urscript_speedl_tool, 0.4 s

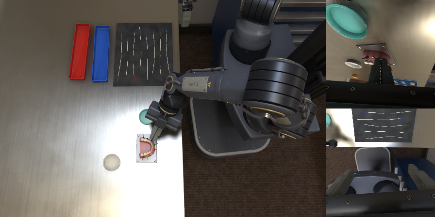R 55 568 484, 0 100 0, -10 0 99, 110. L -32 820 150, -37 75 -55, 90 14 -41, 1. Camera 860, 0 96 29, 100 0 0

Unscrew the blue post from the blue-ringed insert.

speedl(in_tool([0.001, -0.001, 0.000, 0.00, 0.00, 0.00]), a=5) # right
rq_move(0) # right
speedl(in_tool([0.000, 0.001, -0.003, 0.00, 0.01, -0.05]), a=5) # left
rq_move(255) # left
